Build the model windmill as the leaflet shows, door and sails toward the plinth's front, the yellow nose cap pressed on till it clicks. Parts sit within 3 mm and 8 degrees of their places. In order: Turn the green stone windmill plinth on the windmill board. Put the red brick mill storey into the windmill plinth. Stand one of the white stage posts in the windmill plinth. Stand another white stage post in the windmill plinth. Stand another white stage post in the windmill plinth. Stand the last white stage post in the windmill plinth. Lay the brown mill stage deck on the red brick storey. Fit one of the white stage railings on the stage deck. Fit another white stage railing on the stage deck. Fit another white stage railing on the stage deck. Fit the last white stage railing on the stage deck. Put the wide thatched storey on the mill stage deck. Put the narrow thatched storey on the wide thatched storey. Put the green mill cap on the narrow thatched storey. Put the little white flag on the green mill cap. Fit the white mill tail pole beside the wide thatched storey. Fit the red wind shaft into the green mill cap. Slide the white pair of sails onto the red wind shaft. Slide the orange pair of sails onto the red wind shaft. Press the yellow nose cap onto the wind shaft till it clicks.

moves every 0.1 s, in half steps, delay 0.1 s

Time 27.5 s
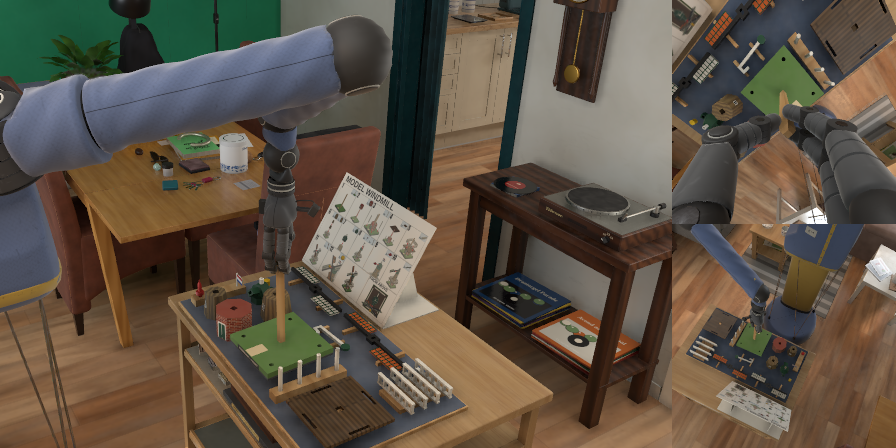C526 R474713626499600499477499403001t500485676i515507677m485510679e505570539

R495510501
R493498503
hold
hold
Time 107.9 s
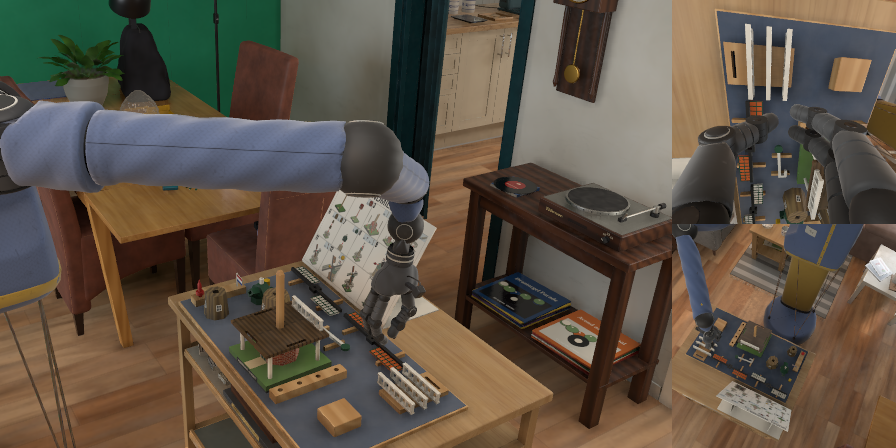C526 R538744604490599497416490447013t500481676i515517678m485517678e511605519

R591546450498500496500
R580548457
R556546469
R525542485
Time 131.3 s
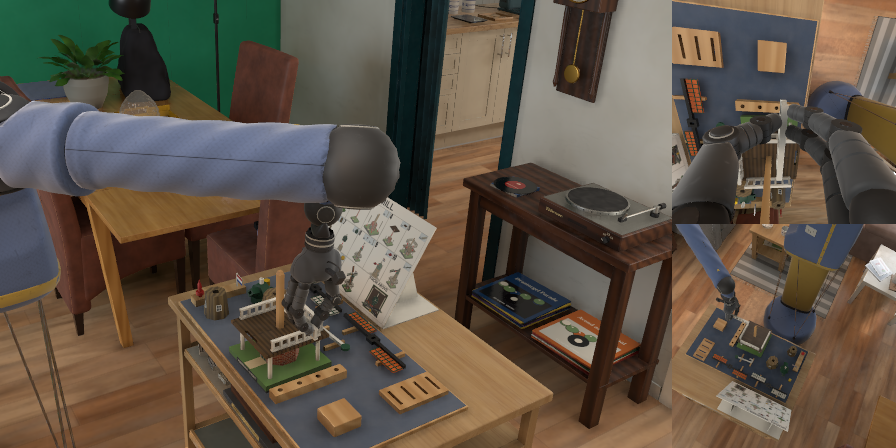C526 R490724588492600497417492445004t500486676i515512678m485512678e507595492

R417508541
R430536551501498503500
R438560561e513540587
R447570561e510542588
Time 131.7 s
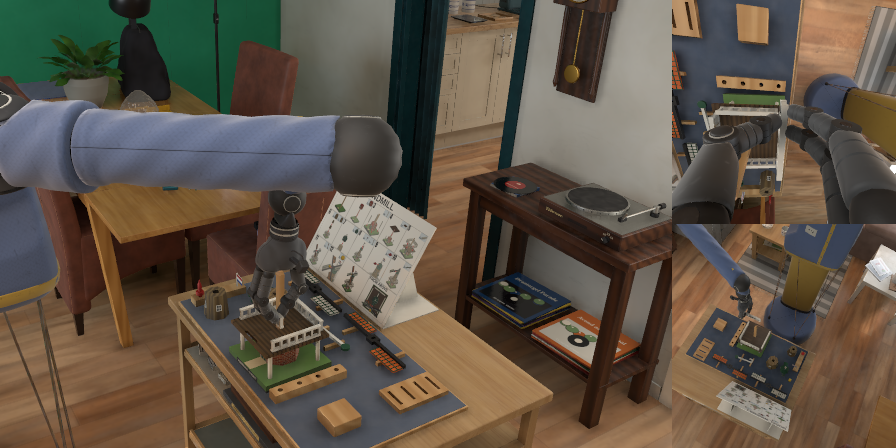C526 R473725596491600497417491445004t500486676i515512678m485512678e509597504

R461566545
R476556525503500499500
R488540509
R495522501
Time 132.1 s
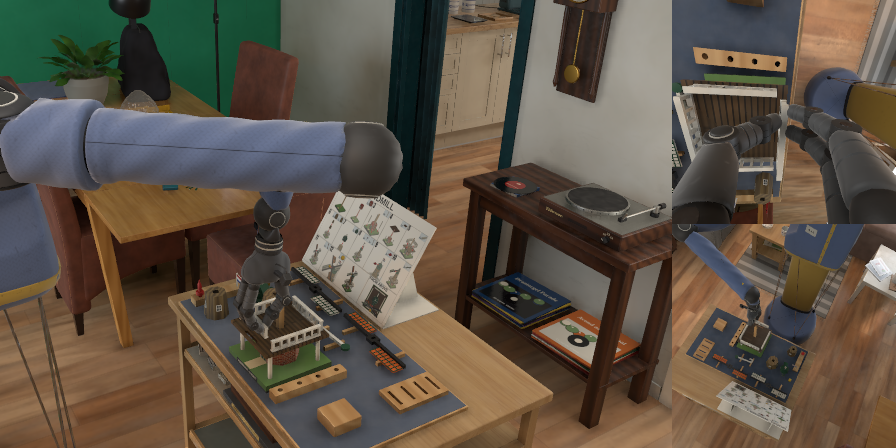C526 R465739606490599497417490445004t500486676i515512678m485512678e511606520

R497508501
hold
R497498501
hold
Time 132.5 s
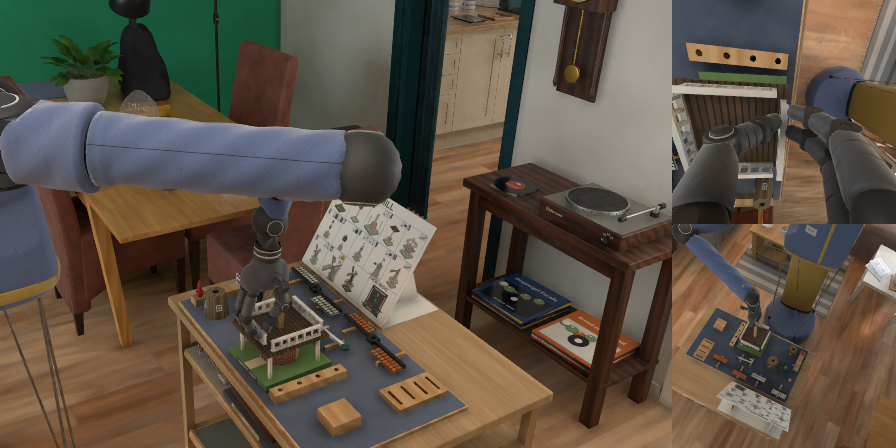C526 R464743606490600498417491445004t500486676i515513678m485512678e511608520

hold
hold
hold
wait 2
R496502500
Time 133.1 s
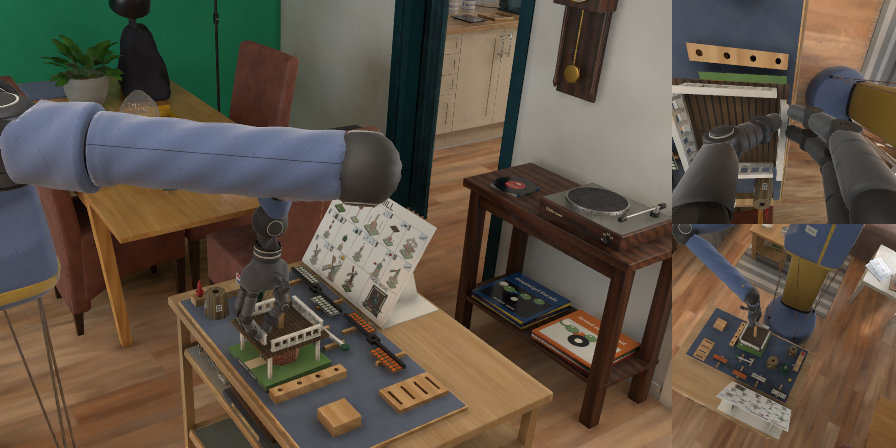C526 R464743606490600498417491445004t500486676i515513678m485512678e511608520

R496504500498498499500
R497508501
R496510502498500499500
R495510501
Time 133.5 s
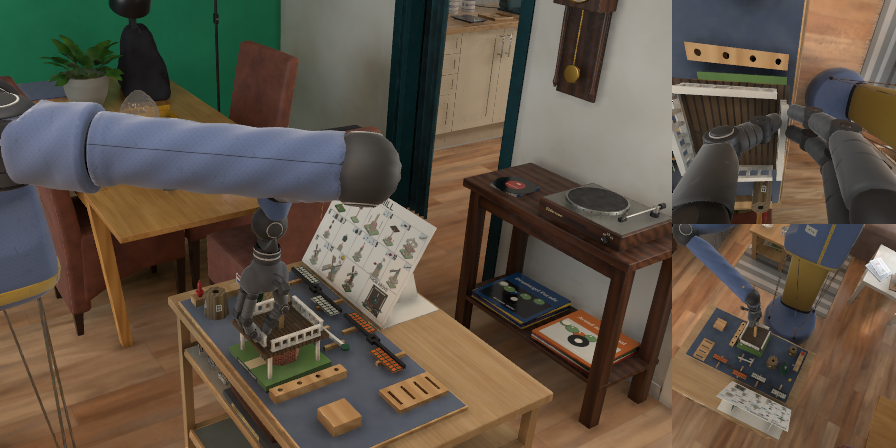C526 R464744606491600497418491444004t500486676i515512678m485512678e511609521

R497508501
R497506501
R497504501
hold
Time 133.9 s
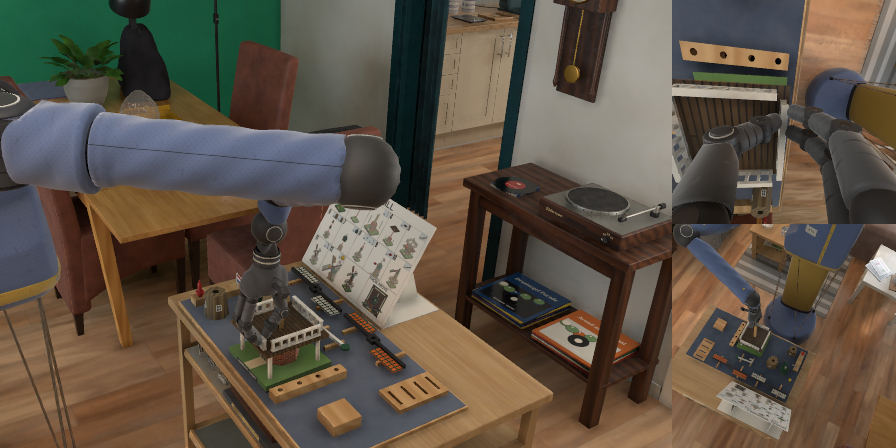C526 R464747606491600497417491444004t500486676i515512678m485512678e511611522

hold
Rt500508497i500492497m500493497
Rt500503499i500497499m500498499
Rt500499500i500501500m500501500
Rt500498500i500502500m500502500
Rt500497500i500503500m500503500
Rt500497500i500504500m500504500
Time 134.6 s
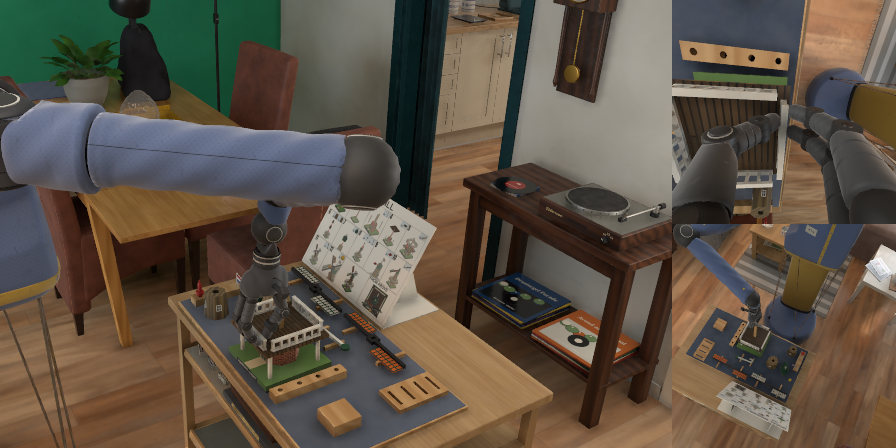C526 R464747606491600497417491444008t500484676i515514678m485514678e511611522

Rt500497500i500503500m500503500
Ri500503500m500503500
hold
R496490500
R497480498
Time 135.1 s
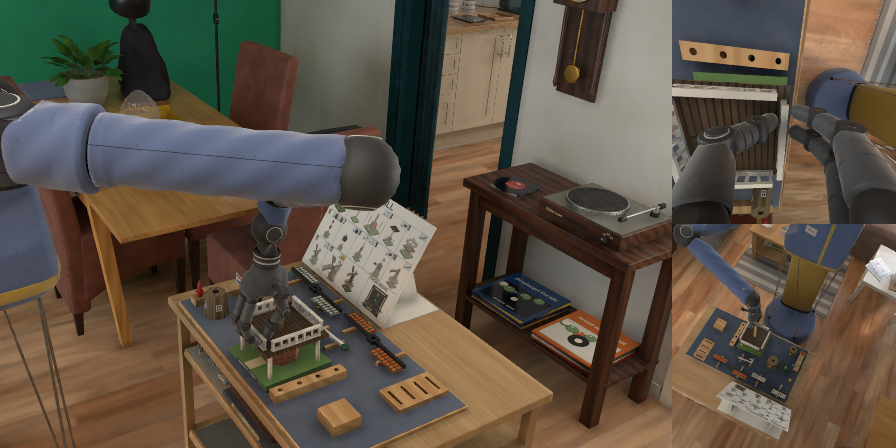C526 R464747606491600497417491444015t500481676i515518678m485518678e511611522

R498468499
R497460501
R496464502
R496474502
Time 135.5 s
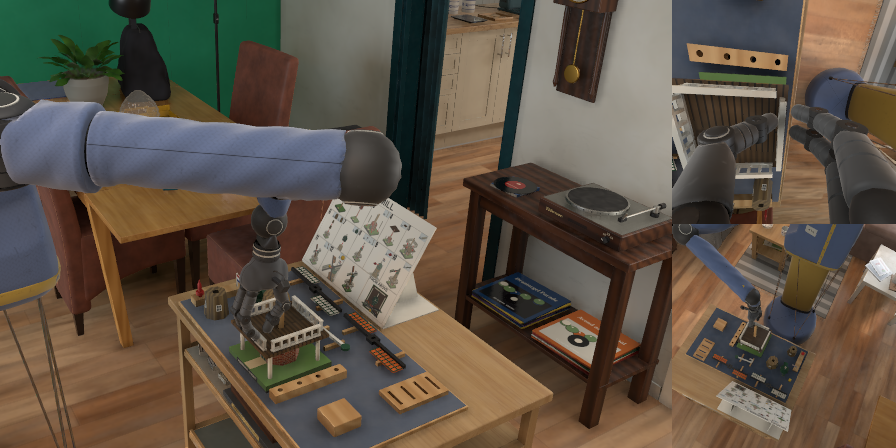C526 R464741606491600497417491444015t500481676i515518678m485518678e511608521

R497486501
hold
hold
hold
R501488503t500491500i500508500m500508500
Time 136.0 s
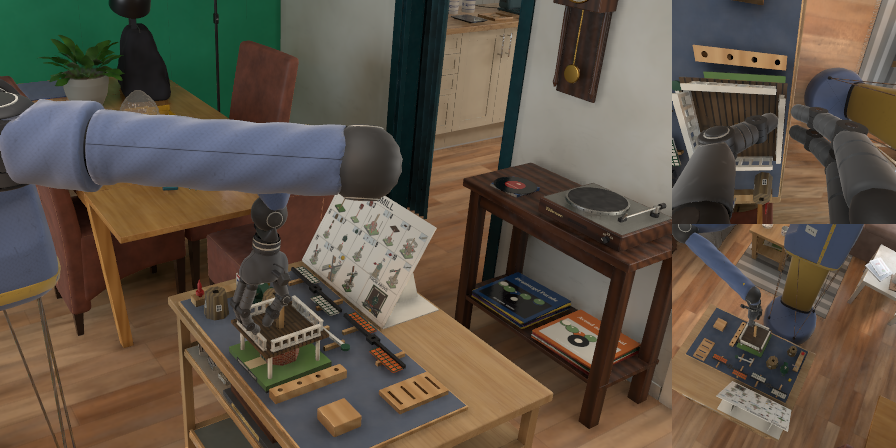C526 R464738606491600497417491444015t500481676i515518678m485518678e511606520

R503478507503500499500t500483500i500517500m500517500e500484488
R510460511504502500500t500476500i500524500m500524500
R518444516504504500500t500473500i500527500m500527500
R528422524506506501500t500477500i500523500m500523500
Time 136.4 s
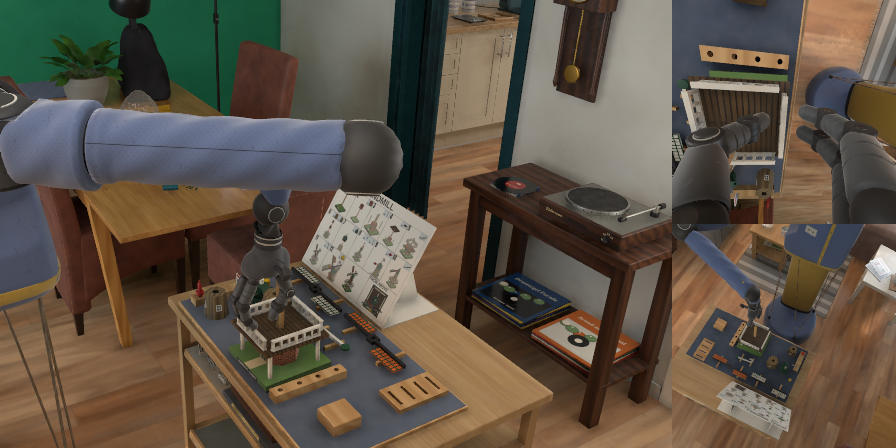C526 R466734607491600499417492445044t500466677i515532678m485532678e511603519

R532410529508506502500e497452463
R532408536511506502500
R529422541511508502500
R521454550511508502500
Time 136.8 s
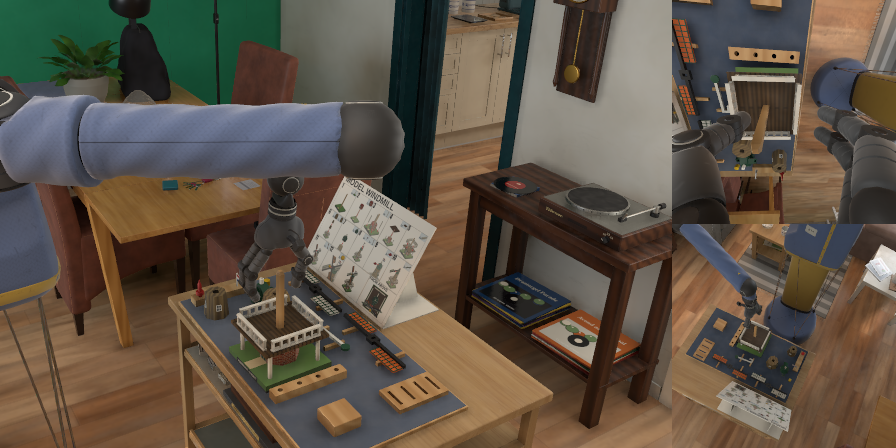C526 R473716613490599505415494448088t500444677i515554678m485554678e510593512

R512486561511506502500
R502522574510506503500
R494548580511508502500e505542545
R489568584512508503500e503552553
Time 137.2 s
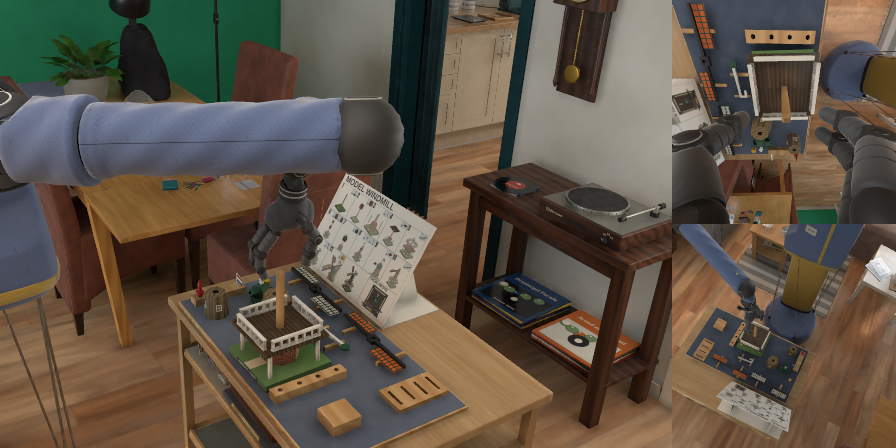C526 R476712626488598513412496452089t500443677i515555678m485555678e510594516

R488576586513506501500e504560551
R485578587513506501500
R483580586513508501500
R485580587512508503500
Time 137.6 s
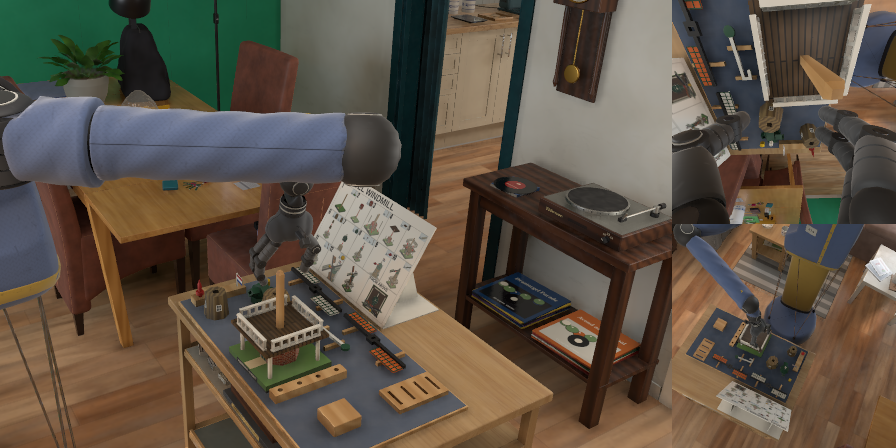C526 R475728645487597521410497456089t500443677i515555678m485555678e511606530

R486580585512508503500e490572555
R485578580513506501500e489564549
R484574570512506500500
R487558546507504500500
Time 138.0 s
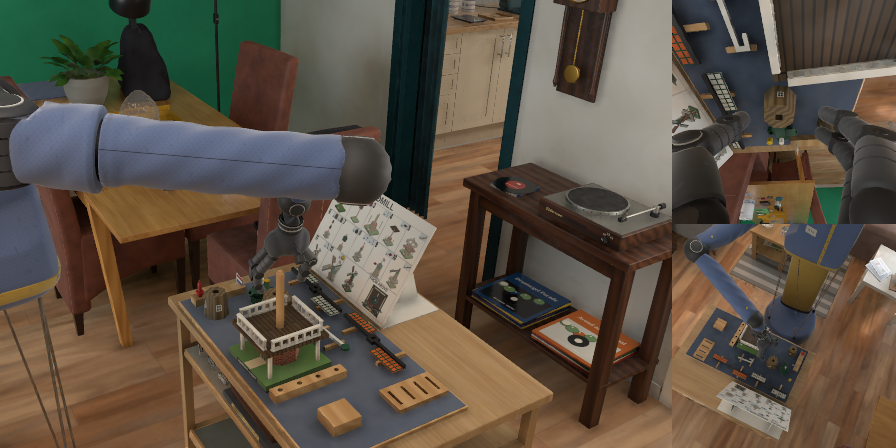C526 R472746664486595529408498461089t500443677i515555678m485555678e509620543

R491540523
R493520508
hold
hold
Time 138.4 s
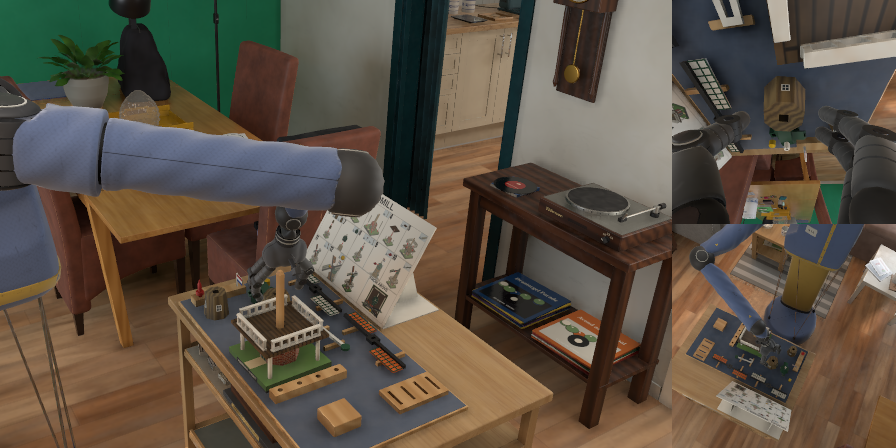C526 R471755671486594531407499462089t500443677i515555678m485555678e507627548

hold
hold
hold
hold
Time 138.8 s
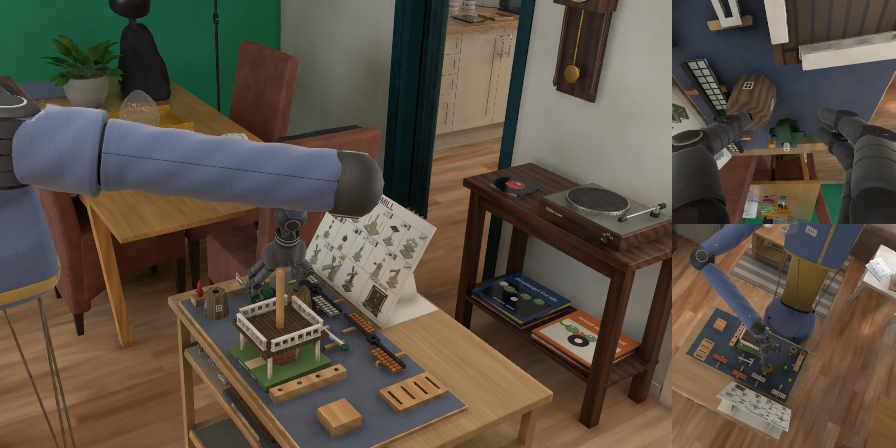C526 R471755670486594532407499462089t500443677i515555678m485555678e507627548

R510482506500498500500
R524470510
R539478517500496500500
R548496522500494500500
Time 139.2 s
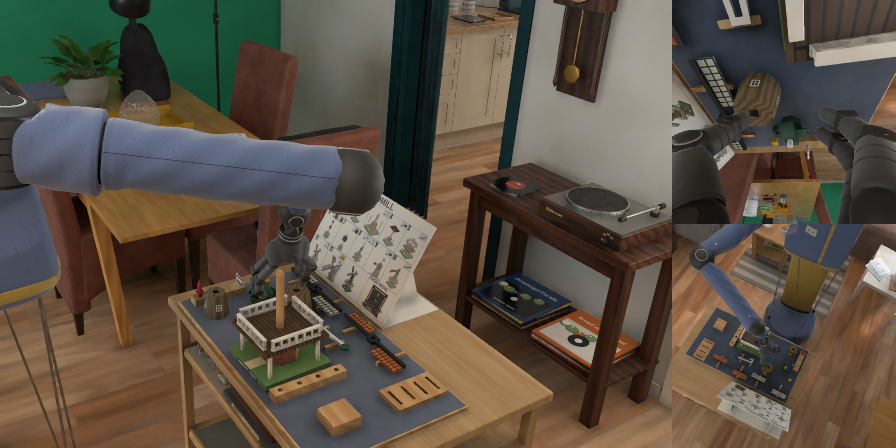C526 R473752671486594532408499462089t500443677i515555678m485555678e507625548

R543512521
R530522516500498500500
R512516507
R501504503
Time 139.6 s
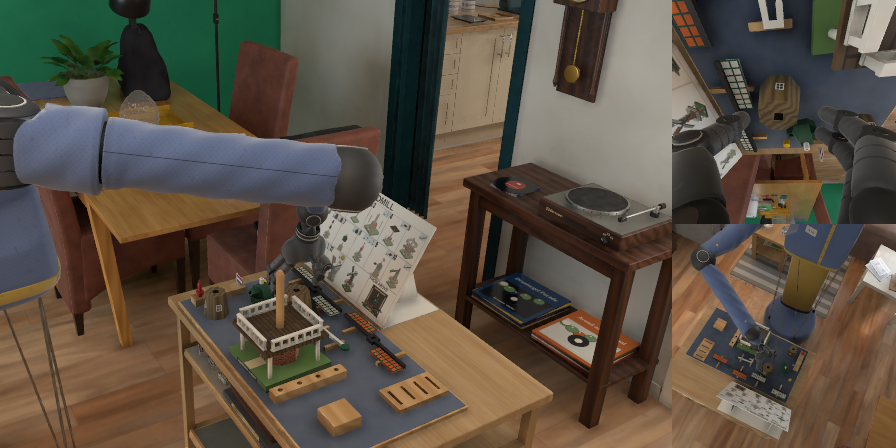C526 R483755675484594531409499459090t500443677i515555678m485555678e507626551

hold
hold
hold
hold
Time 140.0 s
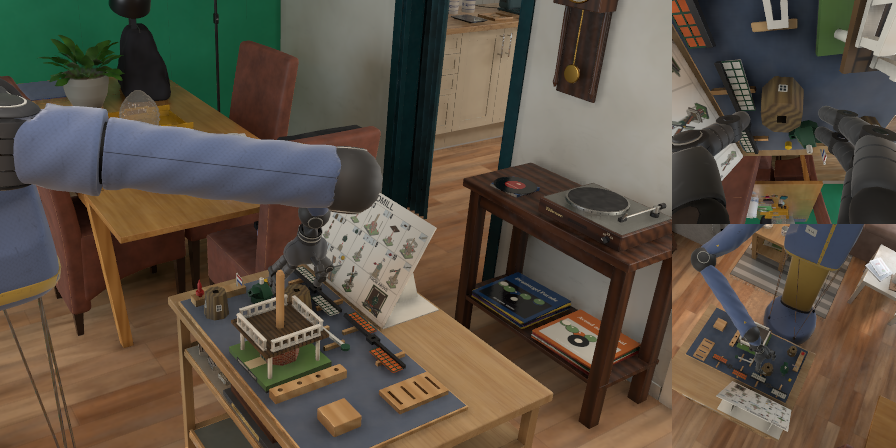C526 R483756676485594531409499459090t500443677i515555678m485555678e506627551

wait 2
R495504504e497504512
R498514508500498500500e495508516
R497522512e493516519
R497528512e492520516
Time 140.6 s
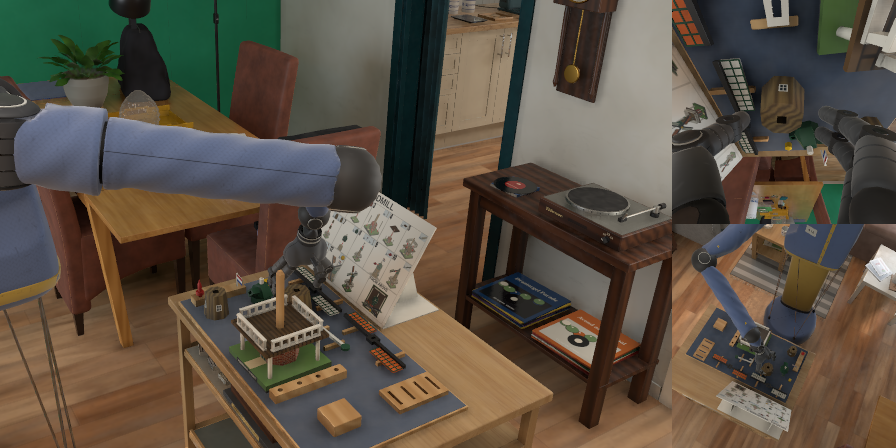C526 R483757677484594531409499458090t500443677i515555678m485555678e506627553

R496528511
R492522509501498498500
R494514506
R496508502
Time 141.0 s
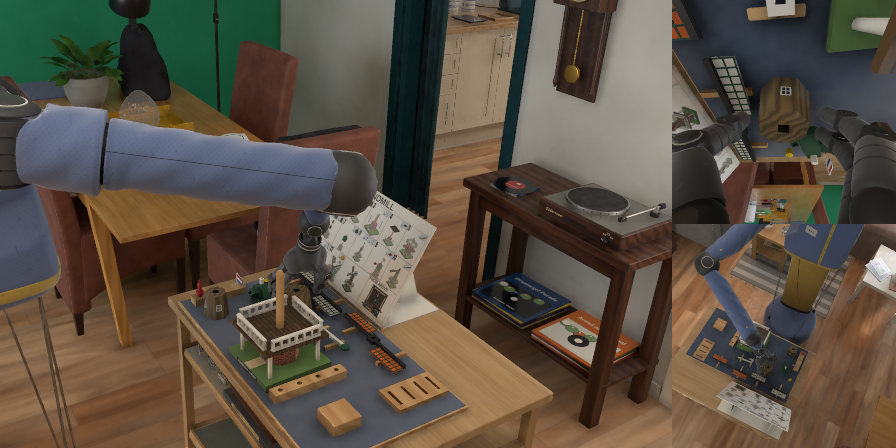C526 R482764679484594531410499457090t500443677i515555678m485555678e505631556

hold
hold
hold
Rt500505500i500496500m500495500
hold
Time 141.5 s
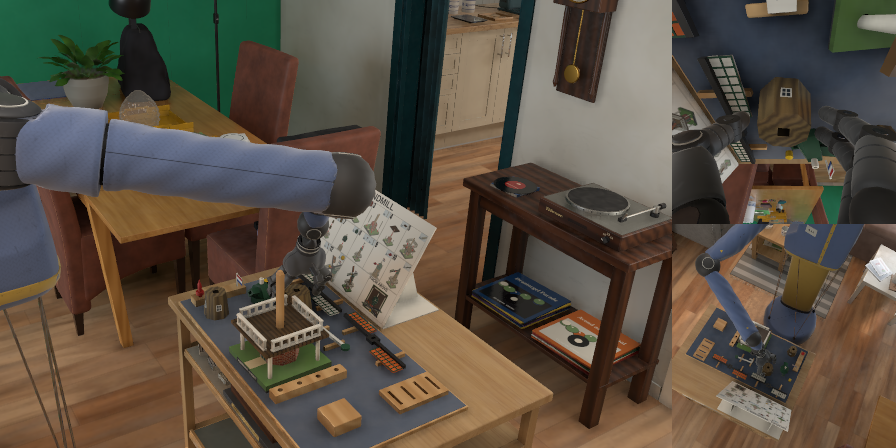C526 R482765679484594531410499457089t500443677i515555678m485555678e504632557

R497498501t500505500i500496500
Rt500505500i500495500m500495500
Rt500505500i500495500m500495500
Rt500505500i500495500m500495500
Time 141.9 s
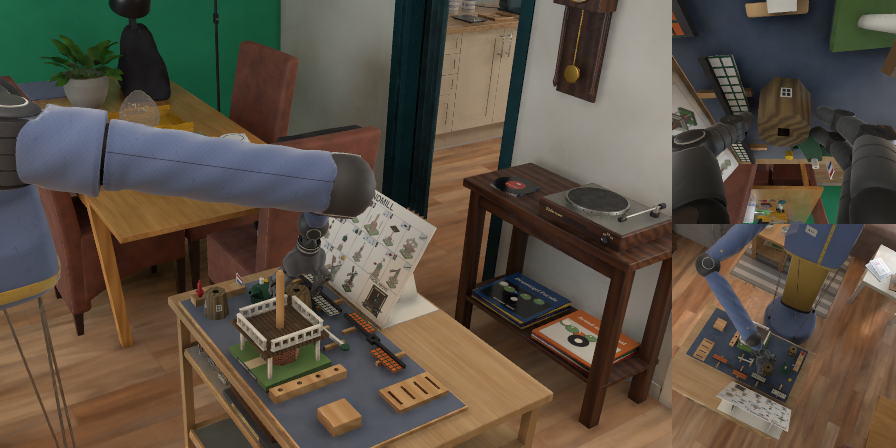C526 R482765679484594531410499457078t500449677i515550678m485549678e504632557

Rt500505500i500495500m500495500
Rt500505500i500495500m500495500
Rt500505500i500495500m500495500
Rt500505500i500495500m500495500
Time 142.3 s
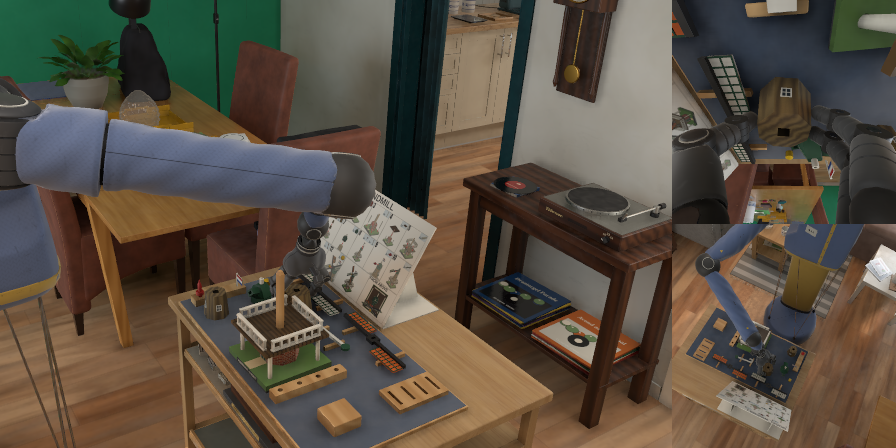C526 R482765679484594531410499457066t500455677i515545678m485543678e504632557

Rt500500499i500499500m500495500
Rt500504499i500497499m500497499
Rt500510498i500492498m500493498
Rt500517497i500488498m500490498
R497488501t500517497i500488498m500489498
R497472501t500517497i500487498m500488498
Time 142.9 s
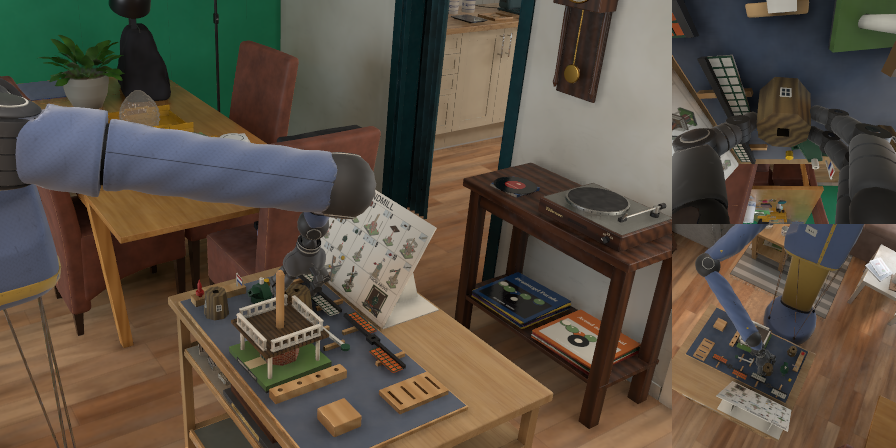C526 R482765679484594531410499457062t500457676i515542678m485541678e504632557

R497448501
R498420499
R497396493500496500500e513442482
R493386484500494500500e514430480
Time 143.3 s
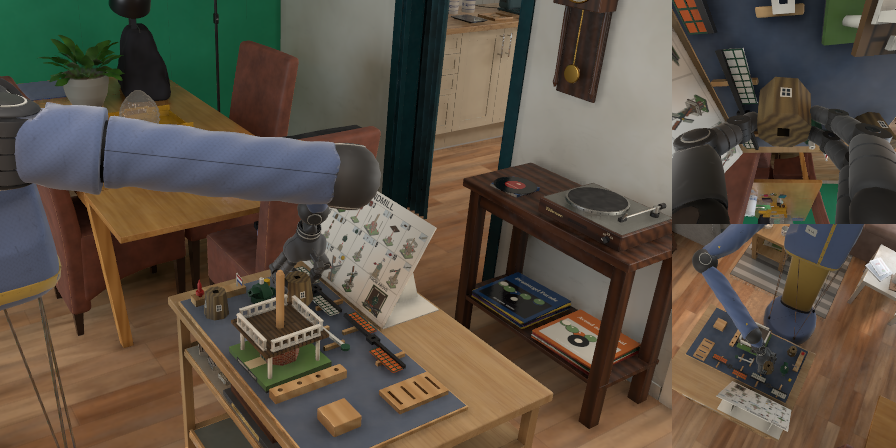C526 R482752679485594532410500457061t500457676i515542678m485541678e506626554

R493388465498494499500
R488394442497492501500
R487400425499492502500
R486404419499492502500e512442418
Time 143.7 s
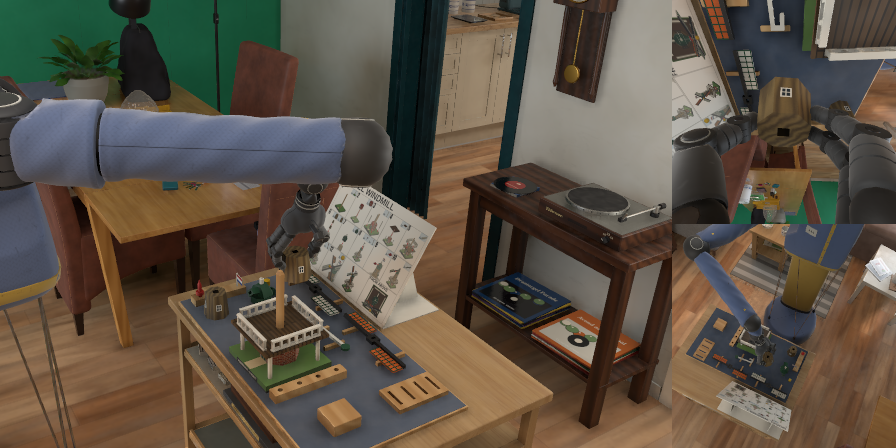C526 R481729670484594531412500452061t500458676i515542678m485541678e509611544

R487404417499492502500
R486404419499492502500
R483410415497494501500
R484416414497494501500e494452413
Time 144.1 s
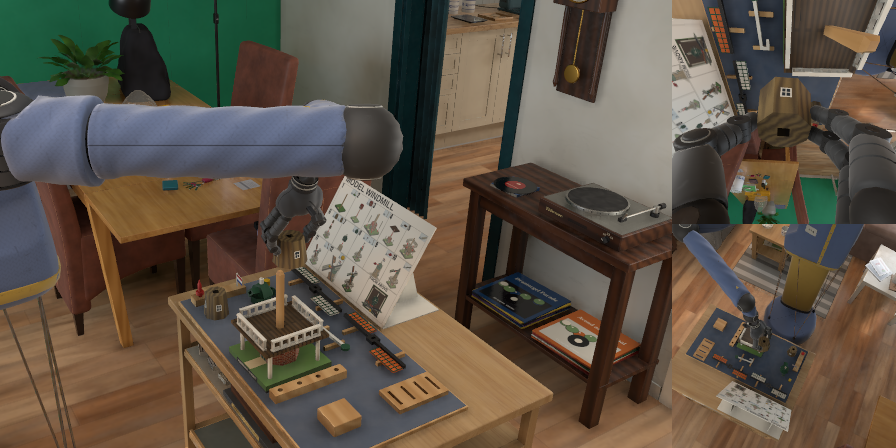C526 R478709652482593531414501448061t500458676i515542678m485541678e511599525

R484428406497492501500e491462406
R482444398498492503500e487476398
R485468409498494503500e486490410
R489498437e491502438
